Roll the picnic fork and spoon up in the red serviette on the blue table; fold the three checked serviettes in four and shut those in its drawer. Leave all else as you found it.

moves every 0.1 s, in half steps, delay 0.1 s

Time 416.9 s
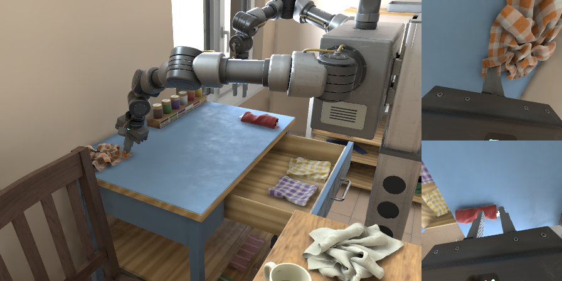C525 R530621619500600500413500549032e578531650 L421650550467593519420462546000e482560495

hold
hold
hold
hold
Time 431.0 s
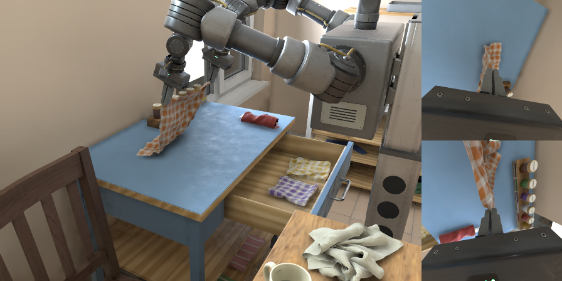C525 R499602607472594517418467547003e566519628 L460602545471594517419467549002e487523474

R485420537508500513500 L498420529508498511500e526448510
R472424539508500513500 L477424532508498511500e531446517
R455426537508500511500 L457426535506498511500e526460522
R447426537505500509500 L447426537506500511500e520472527
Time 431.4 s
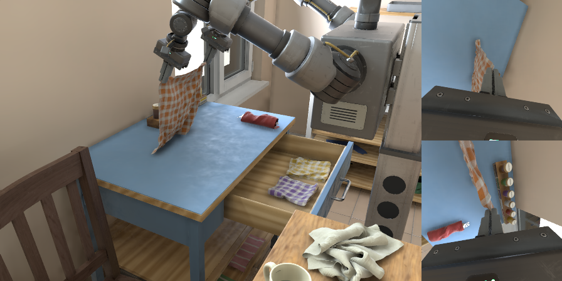C525 R494582616462590522422456545003e573509628 L457582552462590522422456545002e492512477

R449430534505500509500 L448432532505500509500
R469456521 L469456519
R491484507503500504500
hold
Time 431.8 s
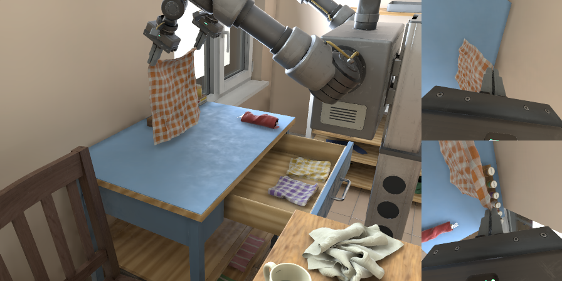C525 R485571621458587525424451543003e573506623 L448571558458587524424451543002e496507483

L500500500502500502500
hold
hold
R500500500
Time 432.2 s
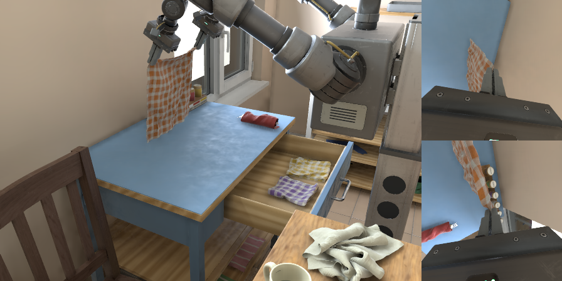C525 R485571622457587525425450543003e573505623 L448571558457587525425450543002e496507482

hold
hold
hold
hold
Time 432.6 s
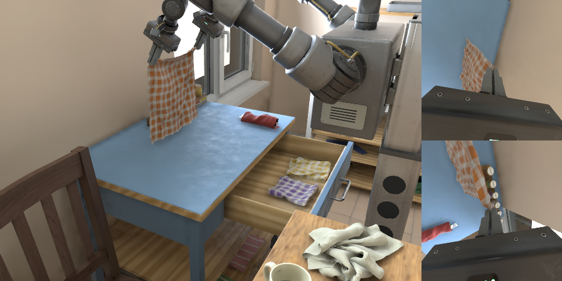C525 R485571622457587525425450543003e573506623 L449571558457587525425450543002e496507482

hold
hold
hold
hold
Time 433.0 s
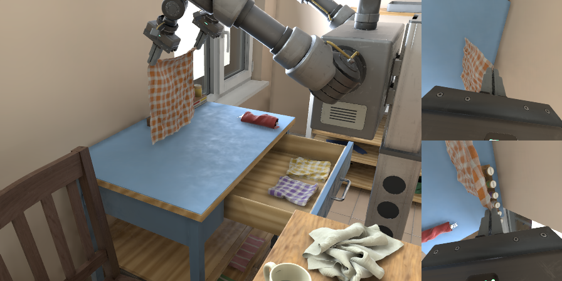C525 R485571622457587525425450543003e573506623 L448571558457587525425450543002e496507482

hold
hold
R484504513503500504500 L481506509501500504500
R465510524504500510500 L465512520504500510500
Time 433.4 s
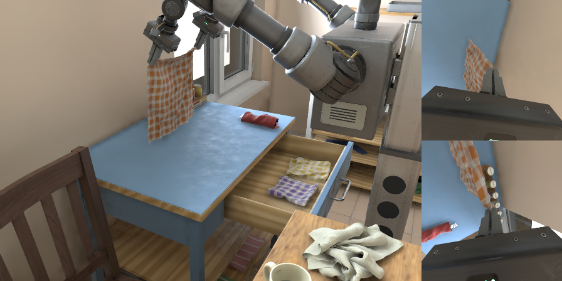C525 R485571622457587525425450543003e573506623 L448571558457586525425450543002e496507482

R458514529504500512500 L455516525506500511500
R460516526506500511500 L457516525505502509500
R476522516 L476524514503502506500
R496534503 L496532503
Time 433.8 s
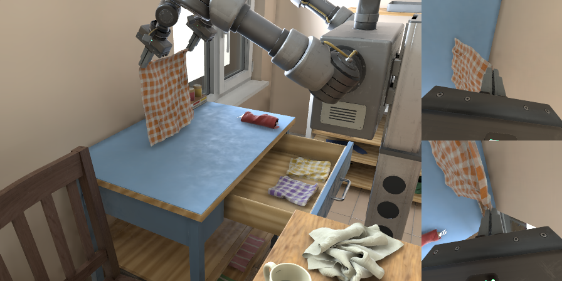C525 R477574628451582528429443541003e570510624 L439574563451583528429444542002e494511485

R513538492 L513538490
R524540486 L526538486
R530538483e509502519 L532538483e493506479
R533538481e508502515 L531538481e495506479
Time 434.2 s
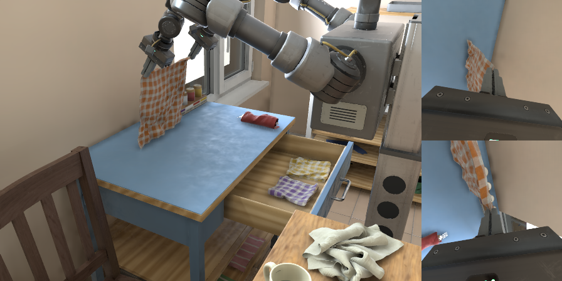C525 R480583626451582529429443541003e570513627 L442583561451582529429443542002e491515483

R539540478e509504517 L537540478e493510479
R543542475 L541544475e490514477
R543542475 L543542475e493510479
R543544475 L542542473
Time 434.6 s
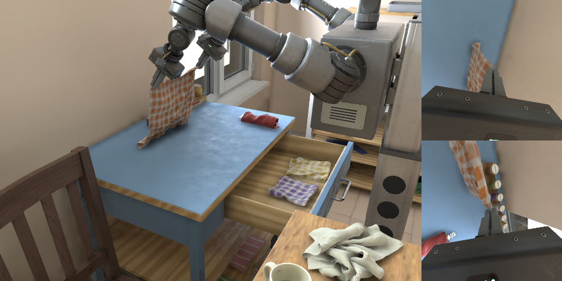C525 R488591621450582529429442541003e571514630 L450591556450582529429443541002e490517479

R545544475 L545544475
R545542475 L545544475
R545544475498500498500 L544544473500500498500
R544544473497500494500 L545542475497500496500
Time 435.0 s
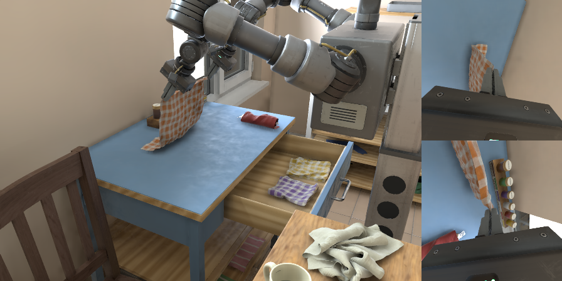C525 R497601616450582529429443541003e572517633 L460601551451582529429443541002e488520475

R544546473497500494500 L547544475497500494500
R545544475497500494500e491510495 L544546473497500494500
R547546475497500494500 L544546473497500494500
R544544473497500494500 L544544473497500494500e498510510
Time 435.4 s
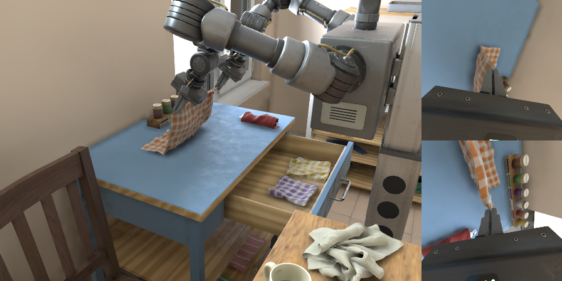C525 R507610610453584527427446542003e570520633 L470611545453584527427446542002e486524474

R546546473497500494500 L546546473495500495500
R545544477497500494500 L545542475495500495500
R545544477495500493500 L545542475495500493500
R543540475495500491500 L543542477496500490500
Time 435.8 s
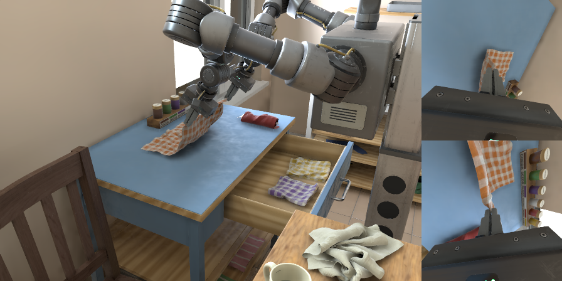C525 R517620604457587525425450544003e567524632 L479620539457587525425450544002e485527477

R542540473496500490500 L543540475496500490500
R543540475497500492500 L543540475495500493500
R543540475495500493500e486516488 L543540475495500493500
R543540475495500491500e484520486 L543540475495500491500
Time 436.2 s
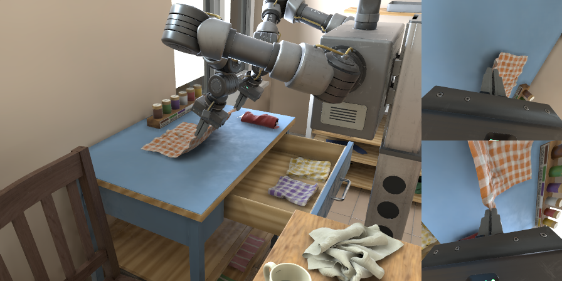C525 R526629599462590522422456545003e564529631 L489629534462590522422456545002e484531479

R541538475495500491500e484526488 L541538475495500491500
R543540475495500491500 L543540475495500491500
R547540475494500489500 L547540475492500489500
R548538472492500485500 L548538472492500485500
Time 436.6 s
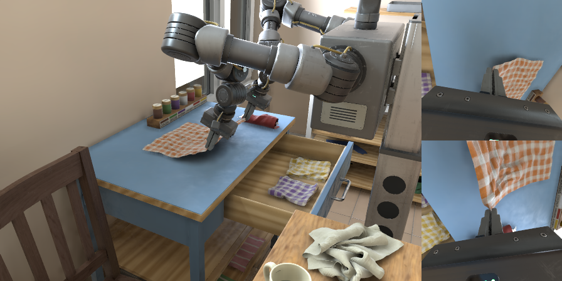C525 R535638593468593518419463547003e560534628 L498638529468593518420464547002e483537483

R548538472489500483500 L550538472491500483500e498524510
R550538470489500483500 L550538470491500483500
R550538472491500483500 L548538472489500483500
R545536475492500485500 L546536473490500485500
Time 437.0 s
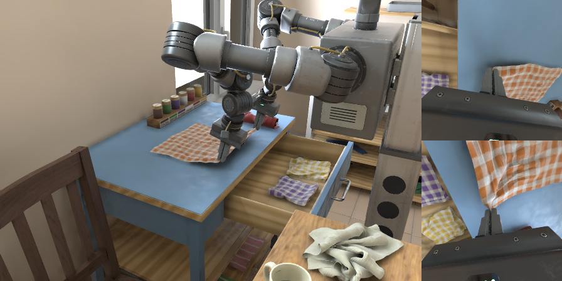C525 R546646587479597512416476549003e558541628 L508646522480597512416476549002e482543485

R528522484495500491500 L530522483495500491500
R511506494
hold
hold
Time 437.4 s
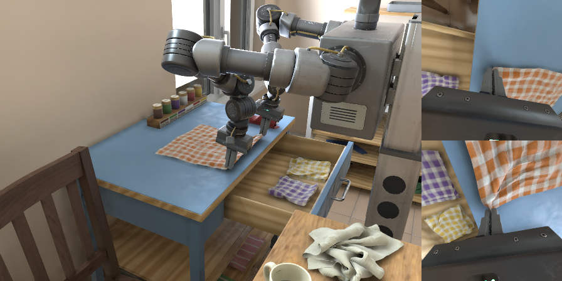C525 R551650585485598509415483549003e557546628 L513650520485599508415483549002e481547486

R492482503500500498500 L492480503500500498500
R487462506497500496500 L485460506497500496500
R485454506497500496500e518452513 L483452507497500496500
R485454506497500496500 L485452506497500496500
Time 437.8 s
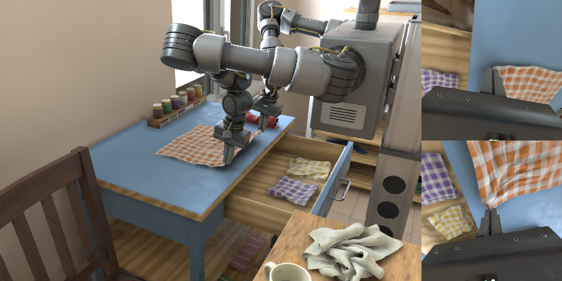C525 R549645585487599508415485550003e559543629 L511645520487599507415485550002e481543484

R477452510497500496500 L477452510497500496500
R470452515497500494500 L470454515497500496500
R468452517 L466454517497500496500
R467452519499500496500 L464452518497500496500e511460480
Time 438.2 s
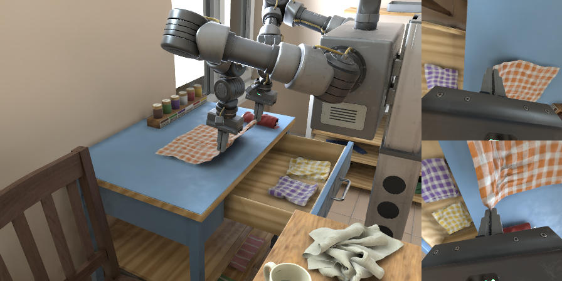C525 R544634588490599506414488550003e563533633 L506634523490599506414488550002e483534478

R461460520497500496500 L459458521497500496500e510466484
R455468523497500496500 L455468523497500496500e507478491
R450472528497500496500 L451474526497500496500e503488495
R450476528497500496500 L448474528499498496500e504488501
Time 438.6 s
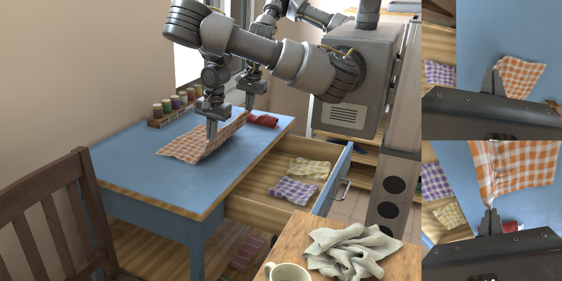C525 R535626592493600504414492550003e567528635 L497626528493600504414492550002e485527475

R448484528 L446484529500498498500
R444492531 L442492531
R440498534 L440498532
R438500534 L440502532
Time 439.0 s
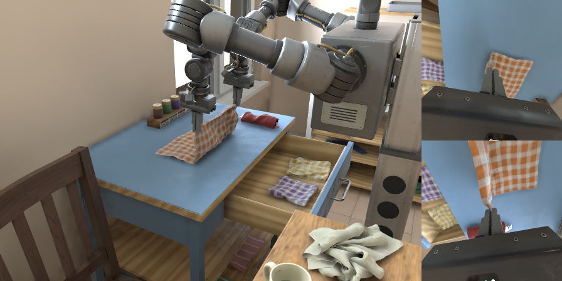C525 R525623598494600503414493550003e568527635 L487623533494600504413493550002e485526476

R442512531e483510480 L442512531
R448524528 L444522529
R447528526 L446528529
R448530528 L447530526e498524537
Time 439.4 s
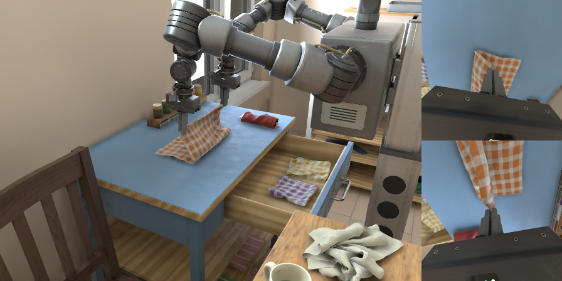C525 R512626605494600503414494550003e564530632 L474625540494600503413493550002e485530482

R459534523 L459534523e499522533
R470536517 L468536517
R478536512 L476536512
R478534512 L476534512
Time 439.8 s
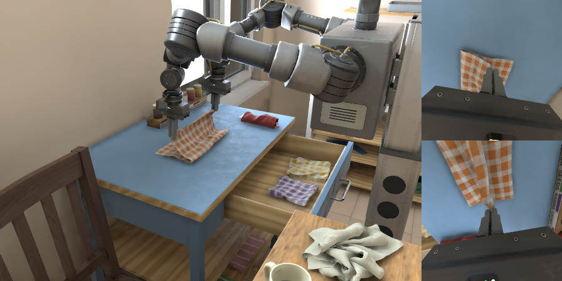C525 R502634610494600503414494550003e559537628 L464634545494600503413493550002e484536489

R476536512 L476536512
R478534512 L478534512e494544515
R487522508 L487520506
L496506501
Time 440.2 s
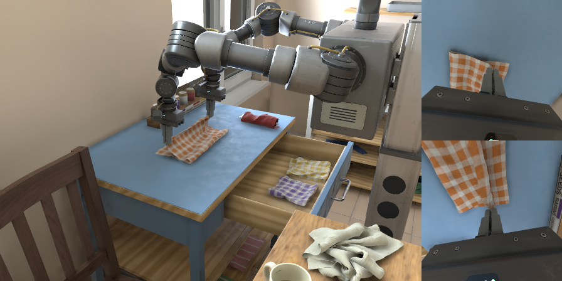C525 R498641612494600503414493550003e556544626 L459641548494600503413493550002e483543493

hold
L502498500
hold
hold
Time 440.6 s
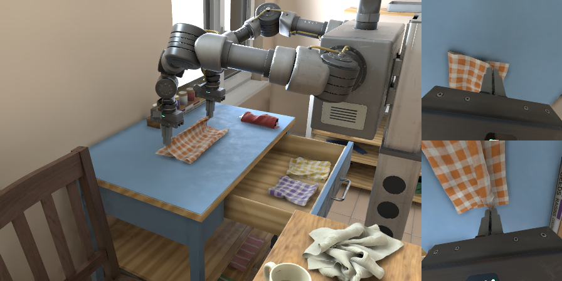C525 R498641612494600503414493550003e556545625 L459641548494600504413493550002e483545493

hold
L500500500
hold
hold
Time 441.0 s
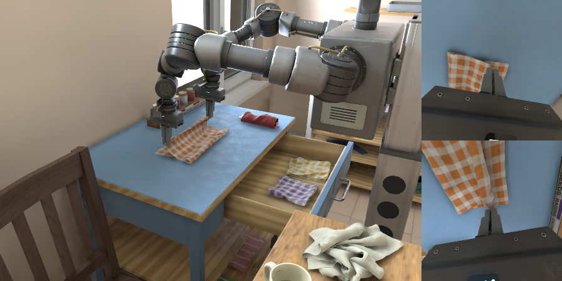C525 R498641612494600503414493550003e556545625 L459641548494600504413493550002e483545493

hold
R489516506502500502500 L489516506500502502500
R479532511 L479532511
R476542514503500504500 L474542514503500504500
R476538514503500506511e493542493 L474538514503500504511
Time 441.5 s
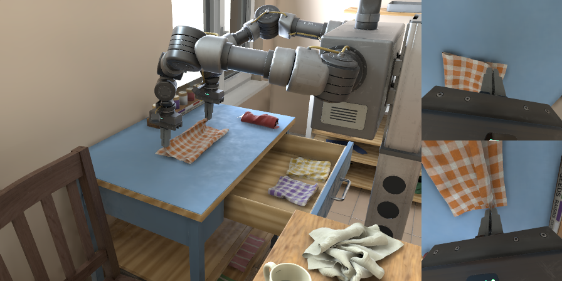C525 R495645613493600504414492550003e555548624 L457645549493600504414492550002e483548496

R481522511505500505500 L480522513503500506500
R485504508505500507524 L485504510505500507521
R485496508505500509500 L487494508505500509500
R487498508505500509521 L487496508505500509513
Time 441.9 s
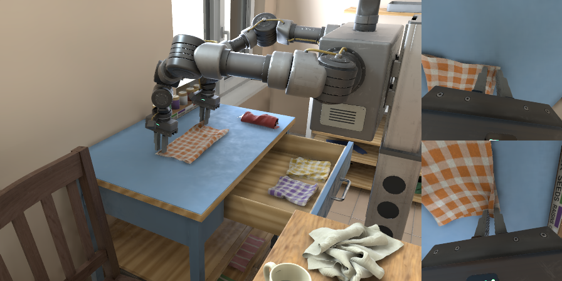C525 R491650616489599507414487550019e554553622 L452650552489599506414488550027e483552498

R487500508503500508500 L485498510505500507500
R485498508503500508500 L483500509505500507500
R483498511505500509500 L483500509505500509500
R481498511506500511500 L483498511506500511500
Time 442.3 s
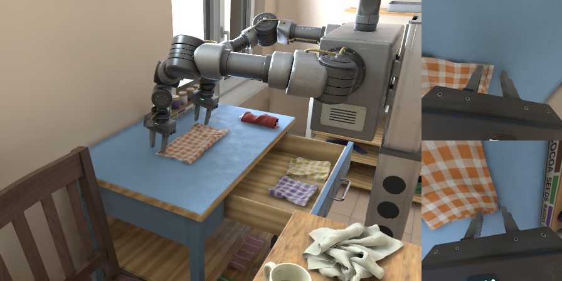C525 R488649618483598510415480549040e554554623 L449649554483598510415481549040e483553497

R481500511506500511500 L481498511506500511500e500496500
R481494511505500509500 L481494511505500509500
R491468505502500502500 L491468505502500502500
R506438497497500494500 L506440497497500494516
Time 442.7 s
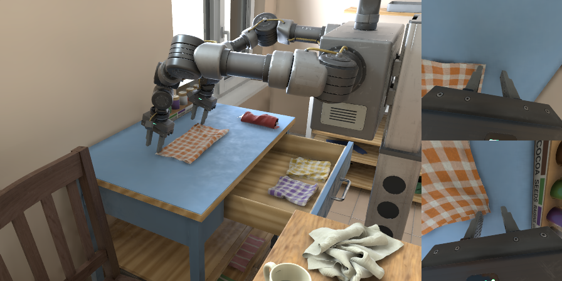C525 R484649620476596514417473548040e554554624 L445649555477596514417473548040e483552496

R528432484492500487500 L528432486492500489500
R547444477489500483500 L547444479489500483500
R553452476489500479500 L551450476489500479500
R553452474489500479500 L551452476486500478500
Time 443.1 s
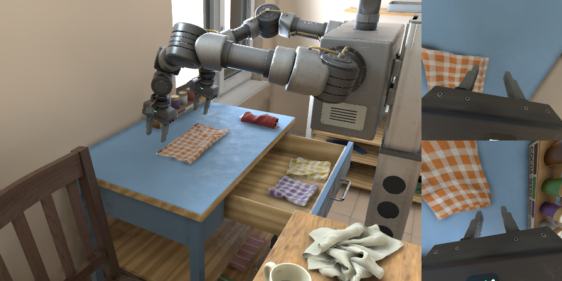C525 R489636617483598510415481549040e556545625 L450636553483598510415480549056e484543495

R554452471489500479500 L553452476486500478500
R553454474489500479500 L551454478489500479500e510460500
R534472485492500487500 L532472485e506474501
R513490494 L511490494497500496500e503490504
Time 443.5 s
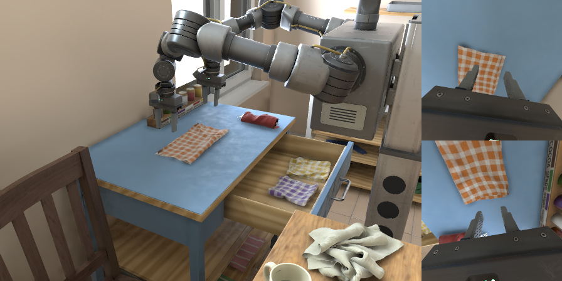C525 R499627613496600503413495550040e558537626 L459627549497600502414496550056e485535494

L500502498498500498500e501502504
hold
hold
L502498500
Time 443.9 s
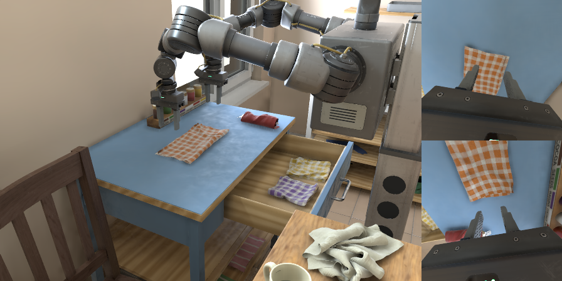C525 R501625611500600500413500550040e559536627 L462625548500600500414500550056e486534495

hold
L502498500
hold
hold
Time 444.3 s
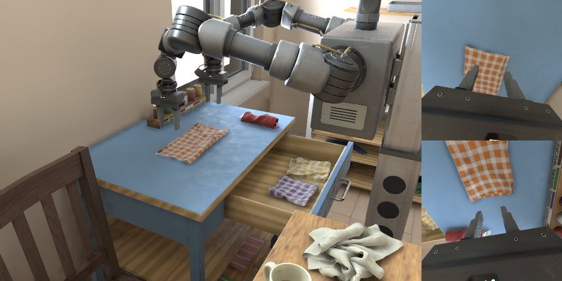C525 R502625611500600500413500550040e559536627 L462625548500600500414500550056e486534495

hold
R517496507 L507506509500514500503
R535492515 L515512518500530500500
R544488520e528480538 L520514523500536500500
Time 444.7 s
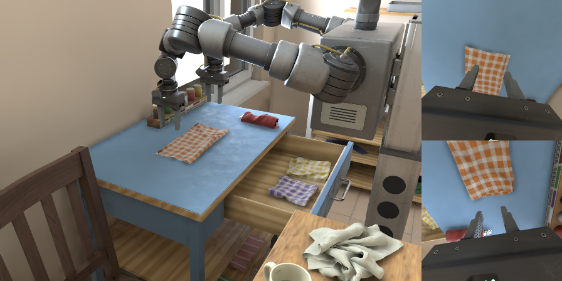C525 R504625612500600500413500550040e560536628 L463626549500600500417500556056e486534495

R545488517e530478536 L520512525500536500500
R543488516 L518512522500534500500
R541488516 L515514520500534500500
R541490518500500498500 L516514522500534500500
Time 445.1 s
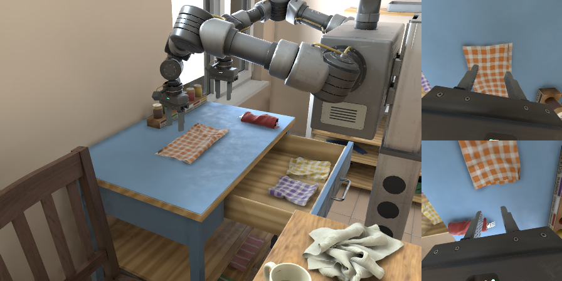C525 R513622616499600500413499550040e567531636 L467629554500600500435500576059e487535500

R543490518 L518514522500534500500
R543490518 L518512524502534500500
R543490518 L518512522502536500500
R543490516 L517512520500536500500
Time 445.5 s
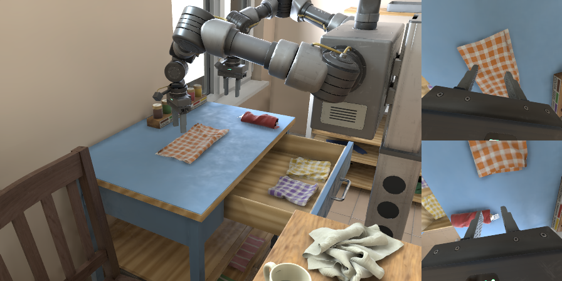C525 R522620620500600500413500550040e573529644 L470632558500600500457500590059e488536504

R541488516 L516514522500534500500
R541488518 L516514522500534500500e505514519
R543490518 L518512522500534500500
R543490518 L516514522500534500500
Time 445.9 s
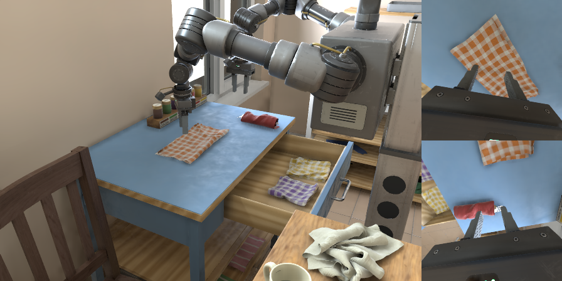C525 R531618624500600500413500550040e581527650 L474635563500600500482500598059e490537509

R541490516 L516514522500534500500
R526494510 L518514522500534500500
L518512522502534500500
L516512522502534500500
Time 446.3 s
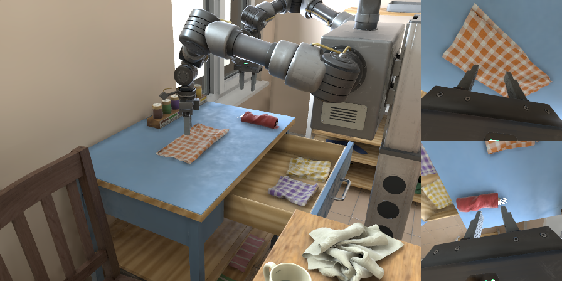C525 R538616626500600500413500550040e588526655 L478637568500600499507501600059e492539514

L516514522500536500500e504518516
L518514522500534500500
R500500500500502500500 L518514522500534500500
L516512522500534502500
